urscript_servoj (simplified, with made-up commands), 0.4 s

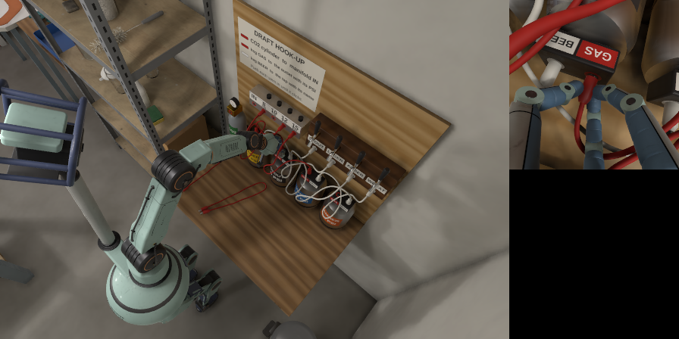R joints 2 21 93 148 -17 134, 661 -57 252, 66 -18 -73, 29 96 3, 6, tips 0 -23 144, 5 2 147, -4 2 147. Torso joints 228. Base. Camera 4 -505 1444, 36 33 -87, 68 -74 0
servoj([0.0265, 0.3632, 1.6190, 2.5881, -0.2987, 2.3318])
rq_move(245)
set_thumb([0.000, -0.023, 0.144])
set_index([0.005, 0.002, 0.147])
set_middle([-0.004, 0.002, 0.147])
set_torso([0.228])
set_base([0.000, 0.000, 0.0000])

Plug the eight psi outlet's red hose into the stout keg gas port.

servoj([0.0273, 0.3815, 1.6166, 2.5885, -0.2973, 2.3315])
rq_move(188)
set_thumb([0.000, 0.005, 0.130])
set_index([-0.032, -0.019, 0.108])
set_middle([0.032, -0.019, 0.108])
